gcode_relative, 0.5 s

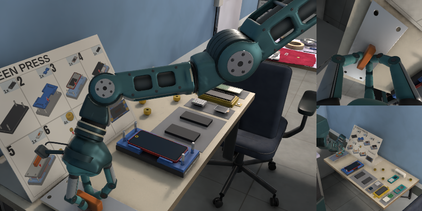R 556 303 874, 0 0 -100, -22 -97 0, 12, tips 0 -24 152, 8 5 146, -8 5 146. Base. Camera 275 739 1392, 26 -83 -49, -95 -31 3

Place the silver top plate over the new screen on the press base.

G91 G1 X-22.0 Y-56.4 Z64.8 A0.4 B0.2 C0.1 S0.0
M100 (thumb) 0.0 1.4 -1.3
M100 (index) 4.1 -2.0 3.0
M100 (middle) -4.5 -1.0 2.1
